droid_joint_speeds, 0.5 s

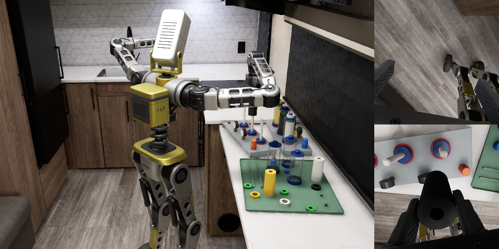R joints 95 53 -70 106 -80 112 79, 406 -242 281, -1 0 -100, -39 -92 1, 44. L joints -7 116 17 106 117 -91 22, 359 395 296, 0 0 -100, 0 -100 0, 110. Torso joints 479. Base. Camera -1020 -1314 862, 62 69 -38, 74 -67 -1

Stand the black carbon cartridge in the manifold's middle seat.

[0.28, -0.51, -0.51, -0.66, 0.00, -0.30, -0.62, 0.69, 0.00, 0.00, 0.00, 0.00, 0.00, 0.00, 0.00, 0.00, 0.000, 0.000, 0.000, 0.000]
